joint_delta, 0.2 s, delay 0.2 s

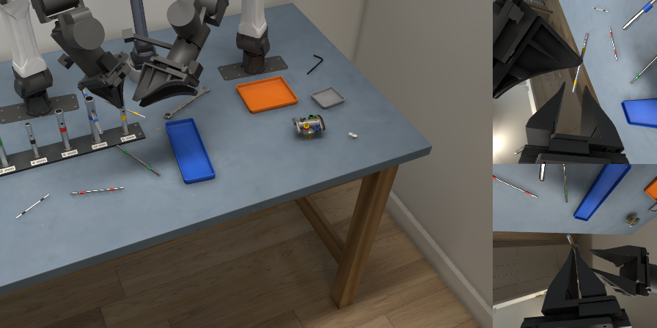R joints 20 0 88 62 69 -11, 361 -133 211, 31 49 -81, -63 75 21, 4. L joints 45 5 101 18 86 87, 373 -87 221, 54 -63 -56, -36 43 -83, 31. Camera 1308 -243 977, -65 28 -71, 36 93 4

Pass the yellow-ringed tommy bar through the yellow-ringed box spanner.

R500500500500500500496 L500557479467503500500
